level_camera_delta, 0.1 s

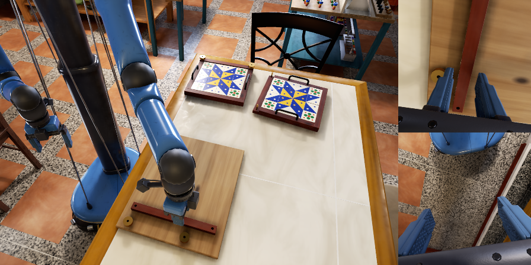R -514 771 630, 0 100 0, 98 0 21, 94. L -45 705 338, 0 100 0, 29 0 96, 34. Base. Camera 1793, 0 74 67, 100 -1 0

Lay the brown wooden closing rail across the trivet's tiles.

R500500500 L501499500500500500500 B500500500
